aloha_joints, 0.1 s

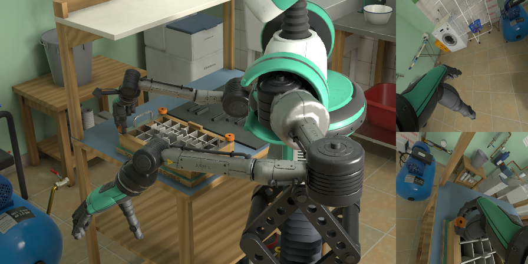R joints 33 14 -14 76 -13 -87 64, 585 -313 897, 1 2 -100, 55 -83 -1, 23, tips 15 27 125, 24 64 125, 6 65 125, -10 41 57, -22 41 51. L joints 88 119 -89 129 82 -51 13, 336 449 1069, 0 0 -100, -100 0 0, 96, tips 15 12 123, 21 -106 124, 4 -106 125, -13 -107 122, -28 -104 102. Torso joints 350. Base. Camera -84 1411 1833, 21 -86 -47, -98 -22 -3
[1.542, 2.082, -1.556, 2.252, 1.437, -0.882, 0.221, 1.00, 0.015, 0.012, 0.123, 0.021, -0.106, 0.124, 0.004, -0.106, 0.125, -0.013, -0.107, 0.122, -0.028, -0.104, 0.102, 0.578, 0.243, -0.245, 1.321, -0.230, -1.518, 1.110, 0.24, 0.015, 0.027, 0.125, 0.024, 0.064, 0.125, 0.006, 0.065, 0.125, -0.010, 0.041, 0.057, -0.022, 0.041, 0.051, 0.350, 0.000, 0.000, 0.000]

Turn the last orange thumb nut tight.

[1.541, 2.083, -1.556, 2.253, 1.437, -0.881, 0.221, 1.00, 0.015, 0.012, 0.123, 0.021, -0.106, 0.124, 0.004, -0.106, 0.125, -0.013, -0.107, 0.122, -0.028, -0.104, 0.102, 0.710, 0.169, -0.271, 1.116, -0.339, -1.676, 1.418, 0.25, 0.016, 0.026, 0.125, 0.024, 0.065, 0.125, 0.006, 0.066, 0.125, -0.010, 0.041, 0.057, -0.022, 0.041, 0.052, 0.350, 0.000, 0.000, 0.000]
